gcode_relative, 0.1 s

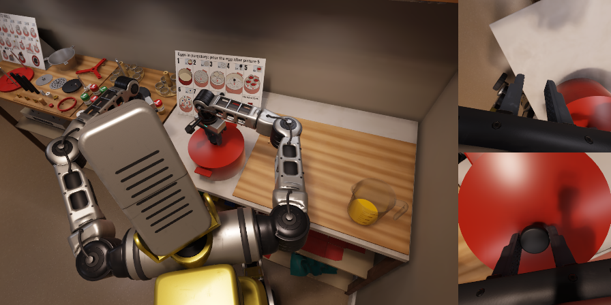R 510 -58 138, 0 0 -100, 70 71 0, 38. L 570 184 203, 0 0 -100, 42 -91 0, 30. Base. Camera -163 -129 964, 59 2 -81, -12 -99 -12

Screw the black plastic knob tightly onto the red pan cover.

T1 G91 G1 X0.0 Y-0.3 Z-0.3 A0.0 B0.0 C-12.0 S28.4
